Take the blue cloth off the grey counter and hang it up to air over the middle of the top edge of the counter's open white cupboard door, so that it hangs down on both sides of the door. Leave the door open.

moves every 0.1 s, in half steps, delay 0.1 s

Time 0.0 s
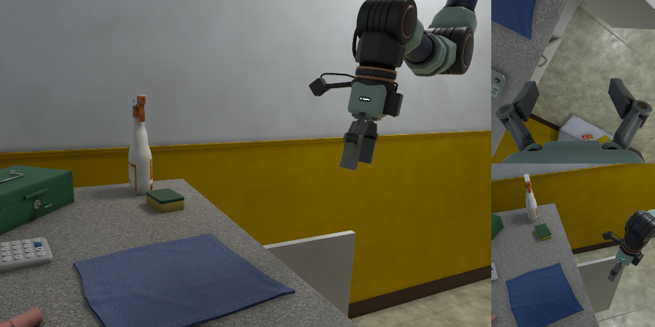C513 R548537411488599497549508587096e606486469

hold
B503496500
B509485500
B517472500
B524461500
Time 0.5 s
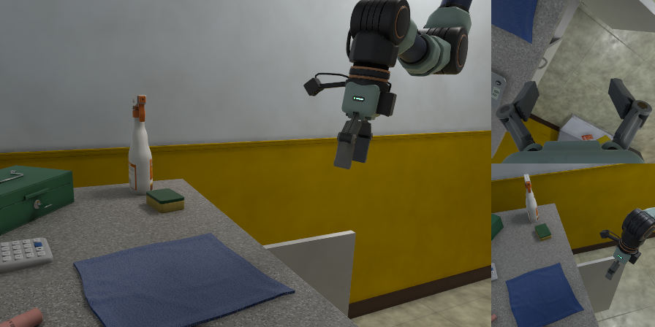C513 R544537414488599498549508587096e604486471

B528455500
B528454500
B525459500
B518470500
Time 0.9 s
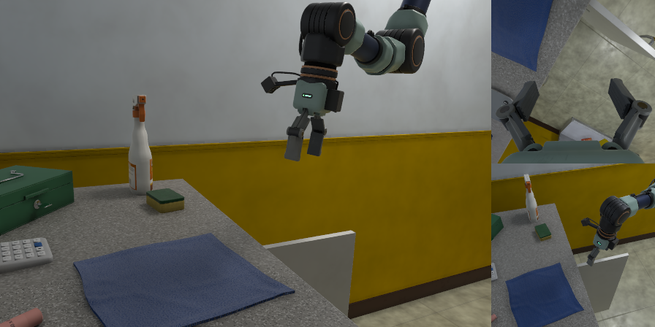C513 R525537426488599498549508587096e586486482

B509483500
hold
hold
hold
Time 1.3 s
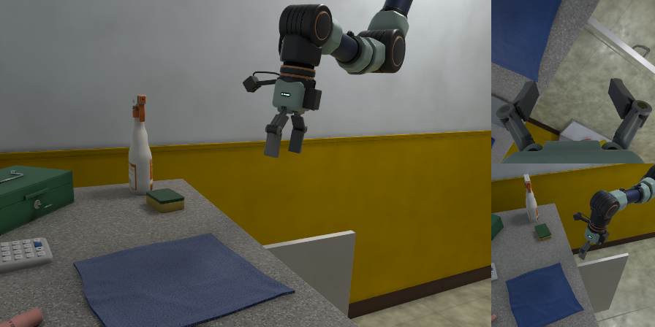C513 R519537430488599497549508587096e578486488

hold
hold
hold
R481486495501492504497
R459470490502482509492
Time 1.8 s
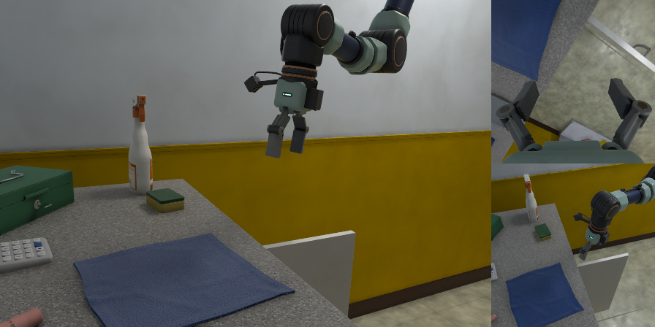C513 R520537430488599497549508587096e578486488

R438454482503474511500
R431450480505468514495
R421442478504466516500
R424444481502466515494
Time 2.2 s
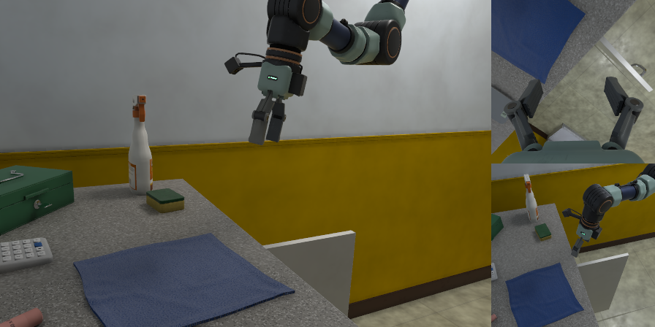C513 R508529427481598497532509594084e572481483

R423442478502466517500
R425444479504466517494
R423442478504466517500
R425444479504466516495
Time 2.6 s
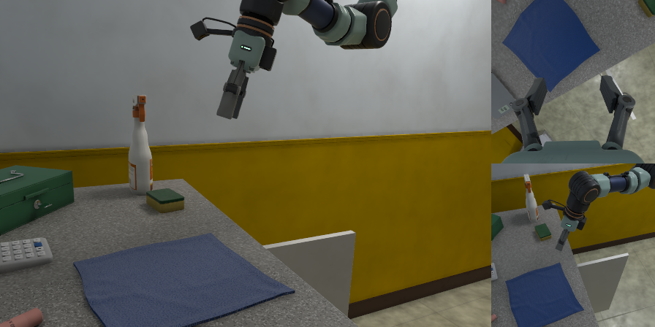C513 R491517422471595493506509599073e563472478

R425444477502466515500
R423444478502466517494
R427444479502468517500
R429446480502468515497
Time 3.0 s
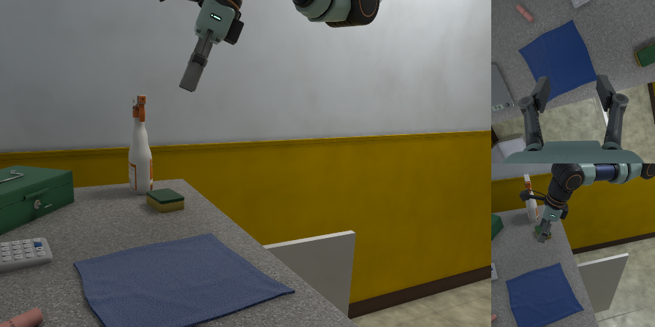C513 R475505418463592487479505598063e554460475

R440454483503474513500
R460468488502482509500
R479484493499490506500
hold
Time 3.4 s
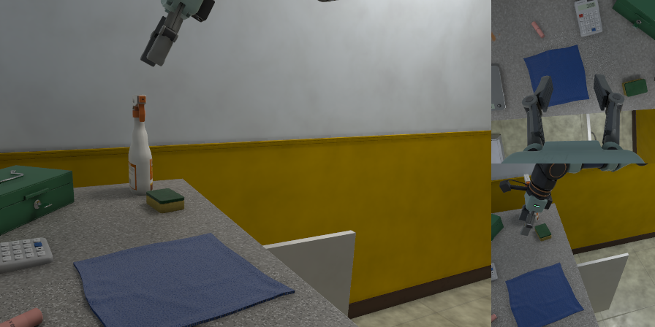C513 R462495414458589482460500592060e547448472

hold
R500500500500500500500
R500500500
hold
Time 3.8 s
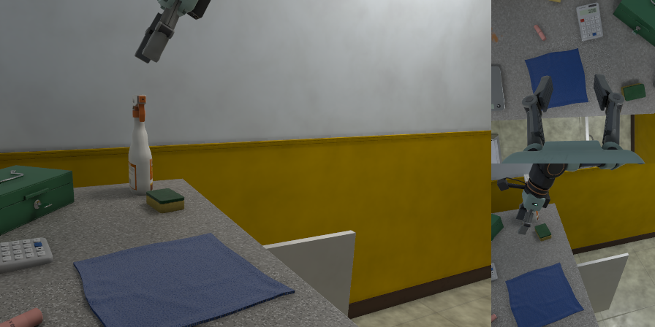C513 R461494414457588480459500591060e546448472

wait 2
R500502500
R500508500e500506500
R500516500e500516500
R500524500e500524500
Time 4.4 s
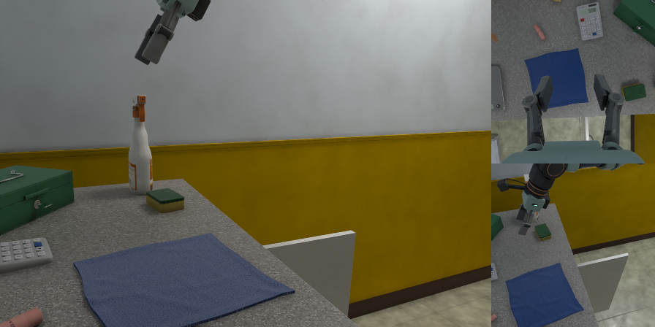C513 R461495414457588480459500591060e546448472

R500530500e500532500
R500536500e500538500
R500546500e500542500
R500550500e500542500
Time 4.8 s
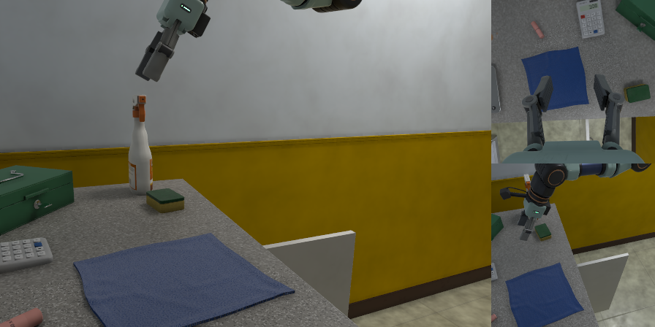C513 R461503414457588480459500591060e546455472

R500546500e500540500
R500542500e500540500
R500540500e500540500
R500540500e500540500
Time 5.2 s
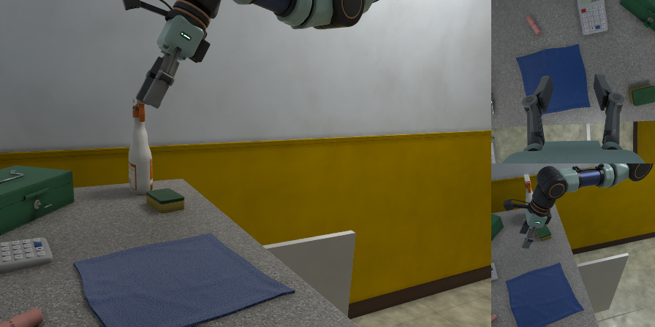C513 R461513414457588481459500591060e546463472

R500542500e500540500
R500538500e500540500
R500536500e500540500
R500536500e500540500
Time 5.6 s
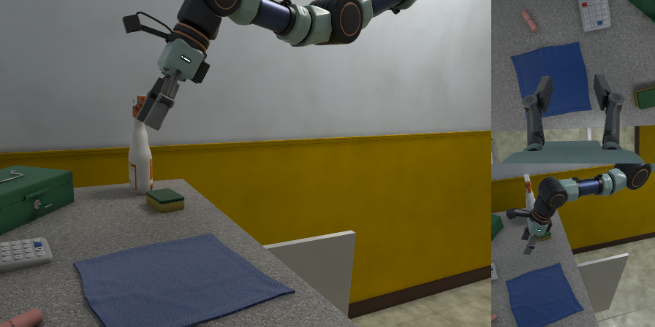C513 R461521414457588480459500591060e546472472

R500542500e500540500
R500542500e500540500
R500540500e500540500
R500536500e500538500
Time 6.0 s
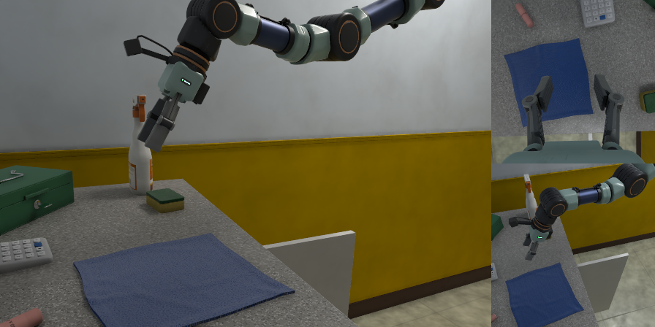C513 R461530414457588480459500591060e546481472

R500534500e500538500
R500540500e500540500
R500540498e500540500
R500540500e500540500
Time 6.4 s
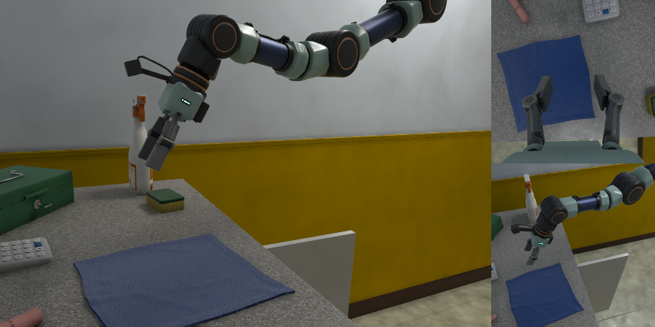C513 R461538414457588480459500591060e546489472

R500538500e500540500
R500540500e500540500
R500540500e500540500
R500540500e500540500
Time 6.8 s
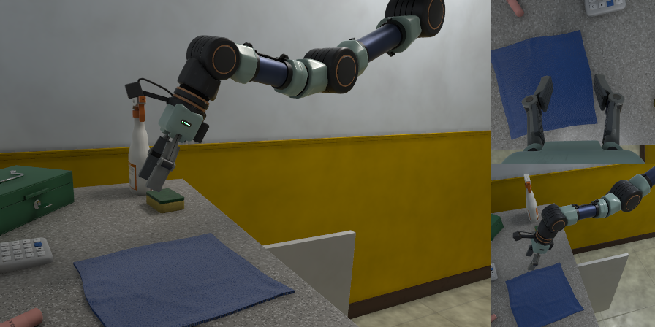C513 R461547414457588480459500591060e546498472

R500540500e500540500
R500542500e500540500
R500540500e500540500
R500540500e500540500
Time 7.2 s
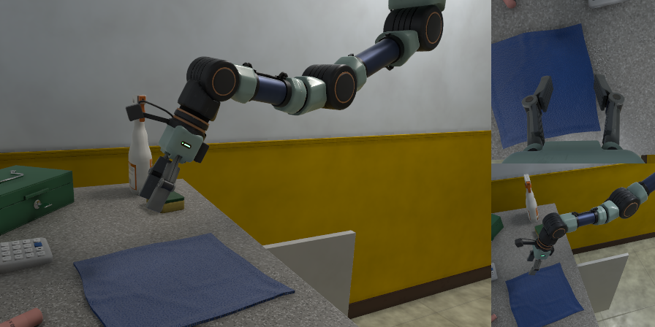C513 R461556414457588480459500591060e546506472

R500540500e500540500
R500538500e500540500
R500538500e500542500
R500540500e500542500
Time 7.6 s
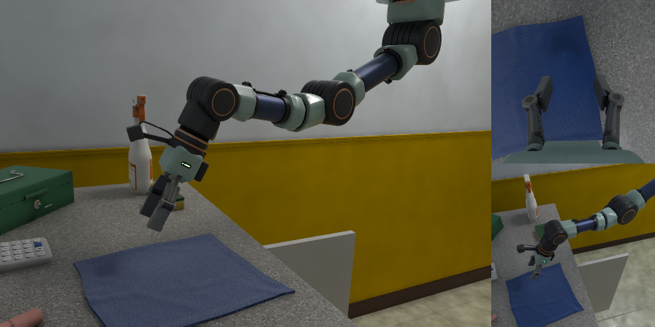C513 R461565414457588480459500591060e546515472

R500538500e500540500
R500530500e500538500
R500522500e500532500
R500516500e500520500
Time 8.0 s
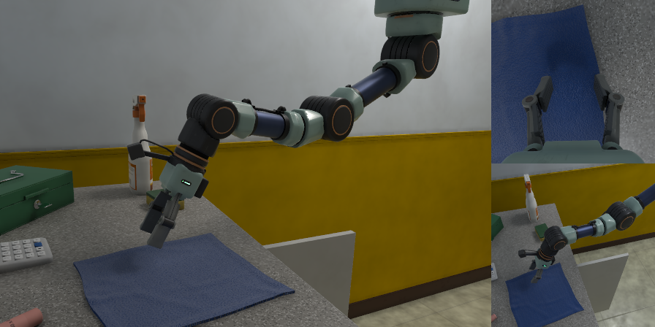C513 R461571414457588480459500591060e546524472

hold
hold
hold
hold
hold
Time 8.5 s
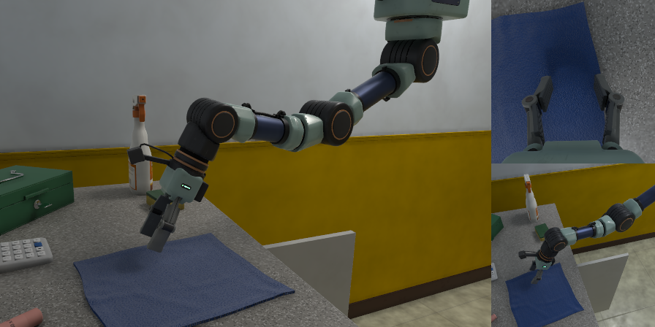C513 R461573414457588480459500591060e546526472

R500506498
R499510498
R499510498
R499510498
R501512496500498500500
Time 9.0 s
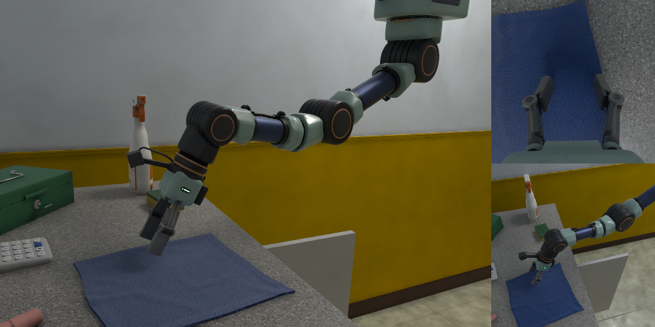C513 R461575413457588480459500591060e546526472

R499510496
R499510498
R500512500
R500512500
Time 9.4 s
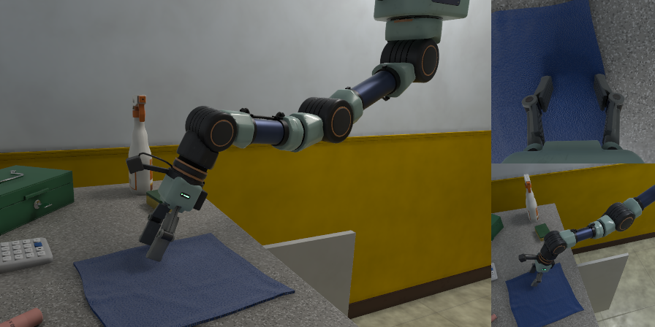C513 R461577413457588480458500591060e546525472

R500512500
R500510500
R500514500
R500500500
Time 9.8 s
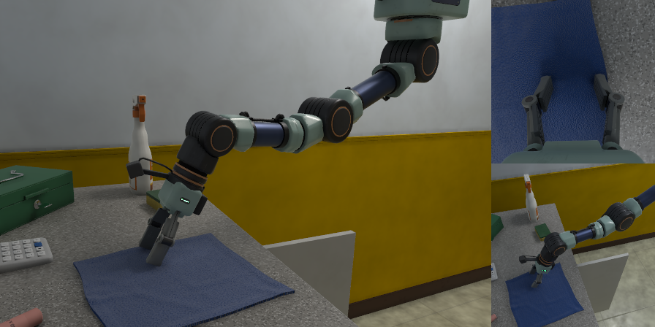C513 R461579413457588480458500591060e546525472

hold
hold
hold
hold
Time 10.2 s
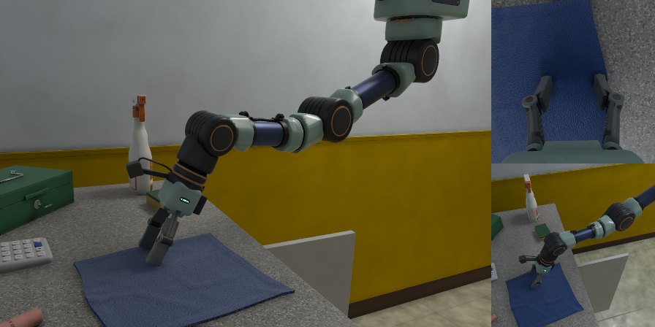C513 R461579412457588480458500591060e546524472

hold
R502502500
R500504500
R500504500502500500490
R500504500502500500490
R500506500500500500490
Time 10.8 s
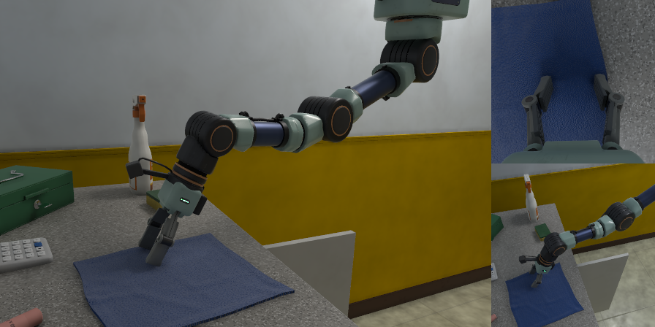C513 R461579412457588481458500591060e546524471

R500506502500500498490
R501508502500500498490
R501508502500500500490
R503510503500500500490
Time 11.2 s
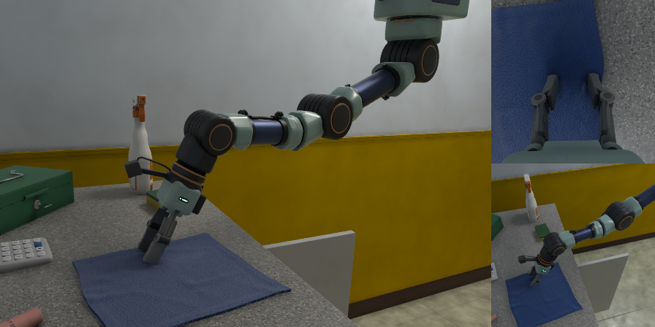C513 R460578412457588480458500591041e545523471

R503510505502500500490
R503510505502500499490
R503510503500500498490
R503510503500500498490
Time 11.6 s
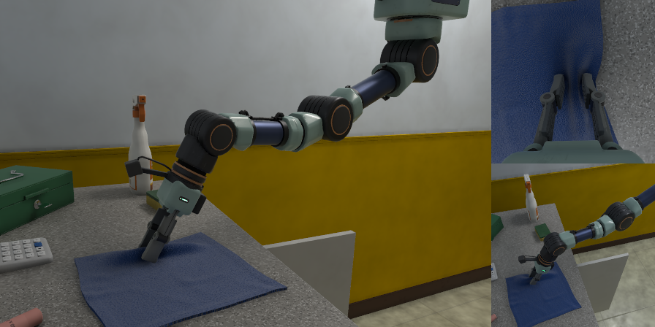C513 R461578412457588480458500591022e545523471

R503510503500500500491
R503510503500500500494
hold
hold
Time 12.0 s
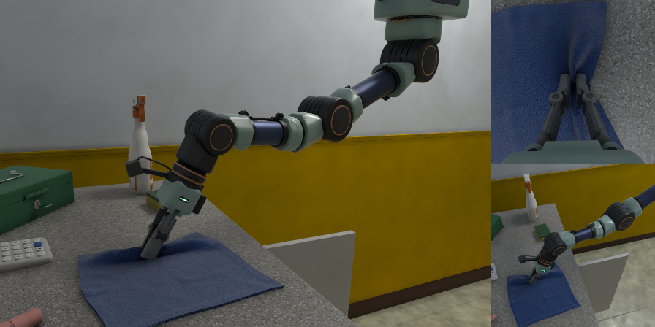C513 R461578412457588480458500591007e546524471

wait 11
R503508503
hold
hold
R503510503
hold
hold
hold
hold
hold
hold
hold
hold
R503508503
hold
hold
R503510503
hold
hold
hold
hold
hold
hold
hold
hold
hold
hold
R503508503
R503502503e499488498
R503490503e499476498
R501474502e500466500
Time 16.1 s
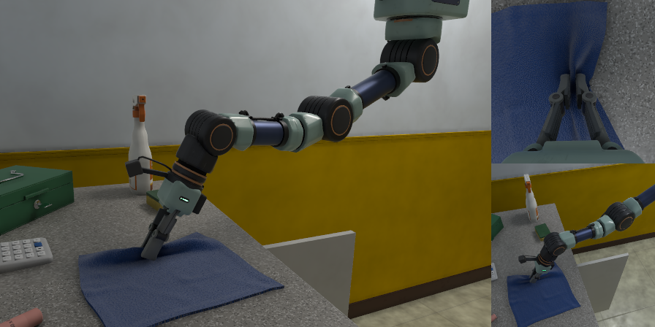C513 R461578412457588480458500591007e546523471

R500458502e500458500
R500448500e500452498
R500442500e500452498
R500444500e500452498
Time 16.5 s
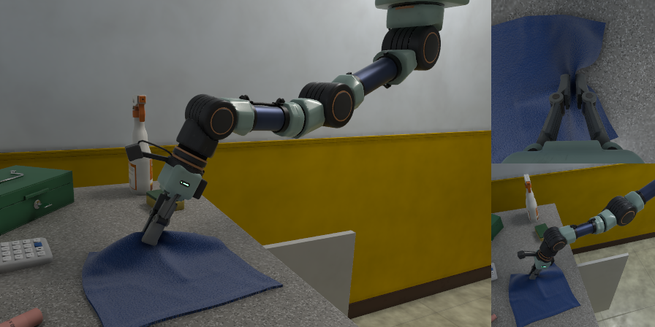C513 R461570413457588480458500591007e546515472

R500450500e500452498
R500456500e500452498
R500454500e500452498
R500454500e500454498
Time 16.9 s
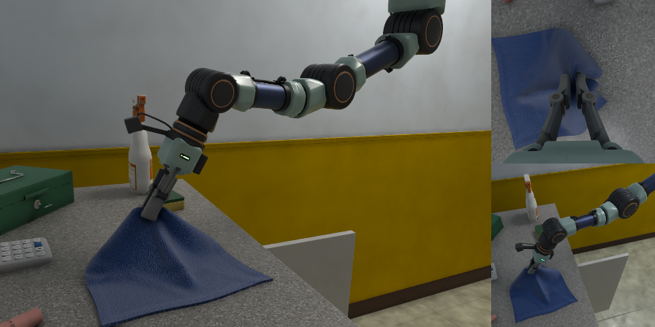C513 R461559412457588480458500591007e546505472

R500454500e500454498
R500456500e500454498
R500452500e500454498
R500454500e500454500
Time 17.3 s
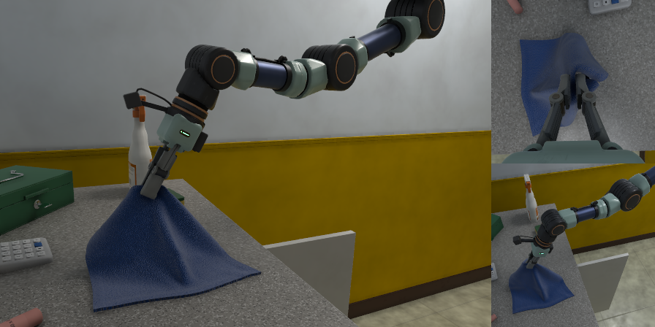C513 R461549412457588480458500591007e546495472

R500456500e500452500
R500460500e500452498
R500468500e499454498
R500482500e500472498
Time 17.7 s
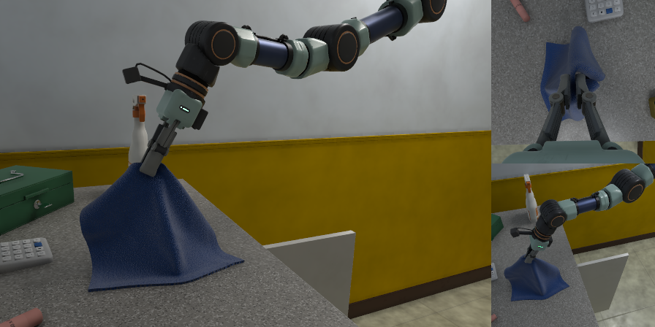C513 R461539412457588480458500591007e546485471

hold
hold
hold
hold
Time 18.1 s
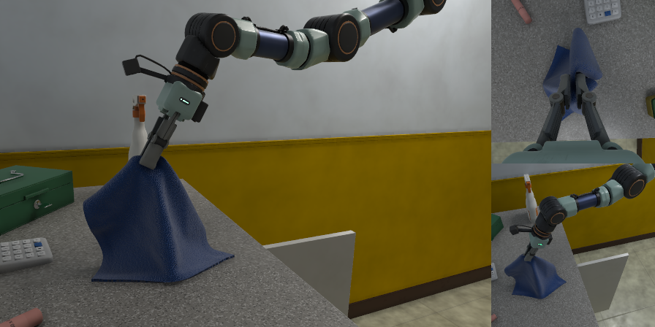C513 R461537412457588480458500591007e545481471

hold
hold
hold
hold
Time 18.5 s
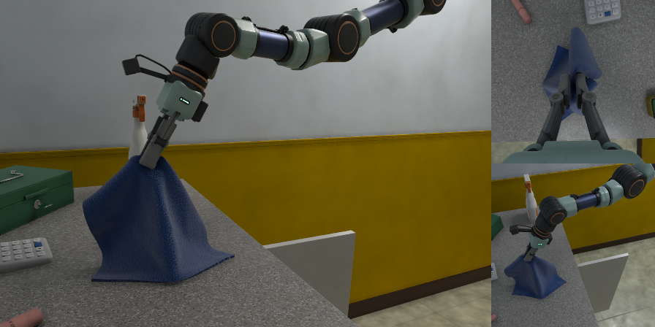C513 R461537412457588480458500591007e545481471

hold
hold
hold
hold
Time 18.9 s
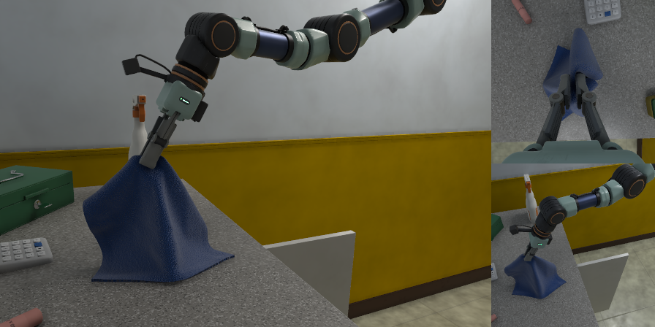C513 R461537412457588480458500591007e545481471

R502498500
R511484505
R523468508
R539452510502502500500
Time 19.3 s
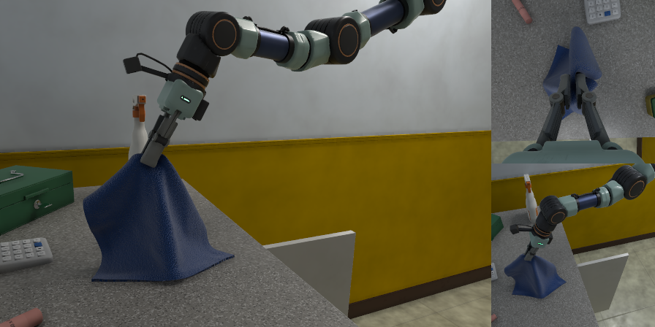C513 R462535413457588480458500591007e546484472

R552444513
R567446519
R578452524
R590464527500502498500
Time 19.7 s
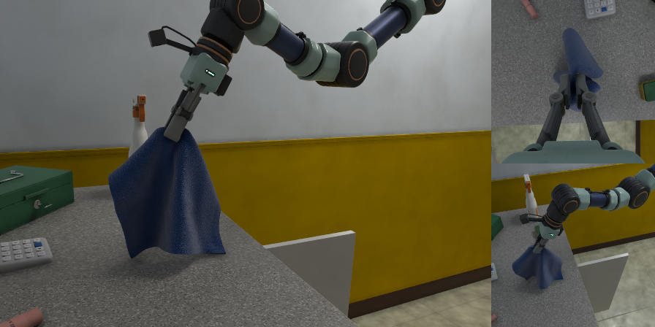C513 R473524416456588481459500591007e553496475

R596478528501504496500
R602494530
R604506530503504497500
R602518530
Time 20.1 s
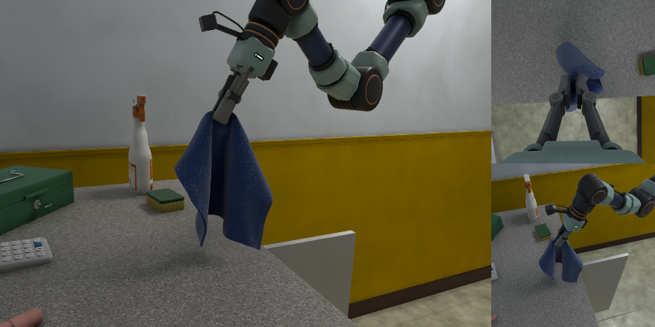C513 R493518422457588481460501592007e564509478

R602526528503504497500
R596536528
R590546527503504497500
R582556525503504495500
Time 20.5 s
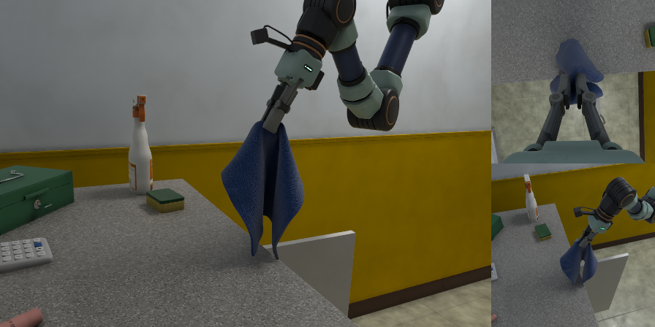C513 R515523428457589482462500592007e578520484

R577564522
R567570519501502494500
R563574518501502494500
R550570515
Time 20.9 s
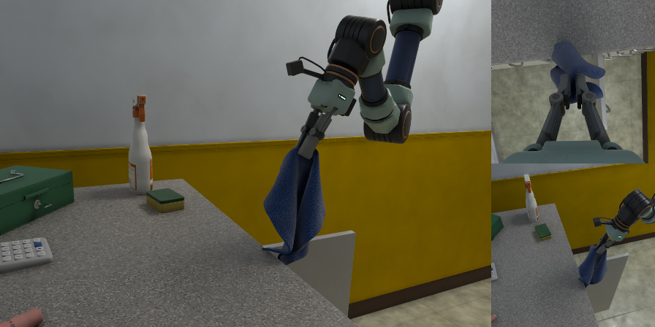C513 R531537433459590484464500593007e590528494

R544566513501500496500
R532550510501500496500
R523536508
R512518503500502498500
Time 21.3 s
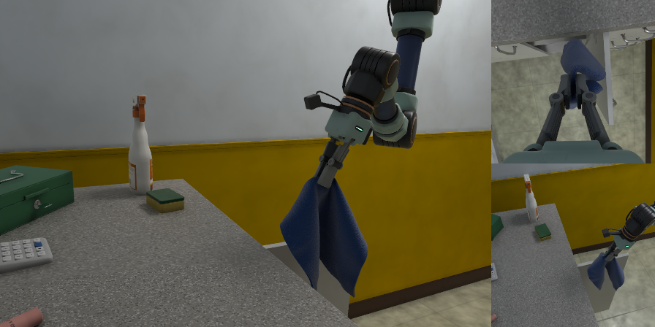C513 R541550436461591486464500593007e598532503

R504506501
hold
hold
hold
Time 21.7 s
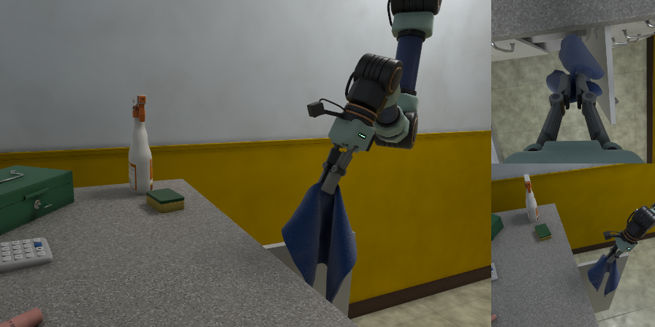C513 R542553437462591486465500594007e599533504

hold
hold
hold
hold
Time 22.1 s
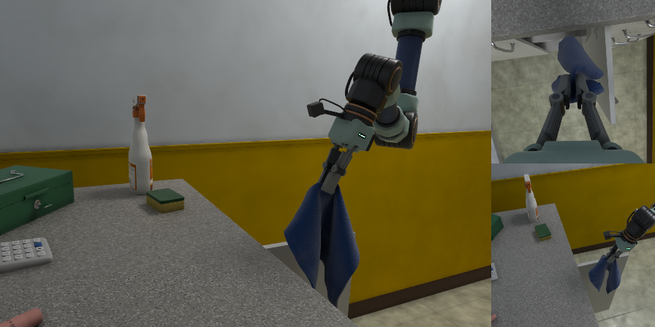C513 R542553437462591486465500594007e599533504

hold
hold
hold
hold
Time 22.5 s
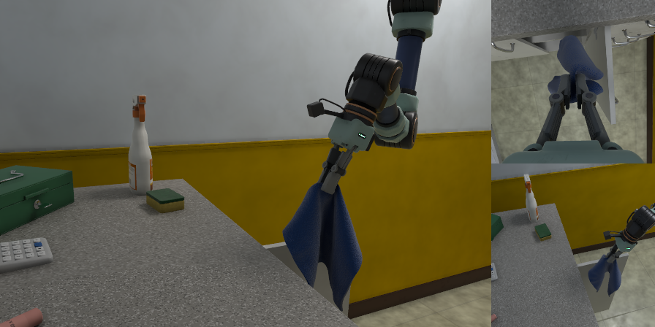C513 R542553437462591486465500594007e599533504

hold
hold
hold
hold
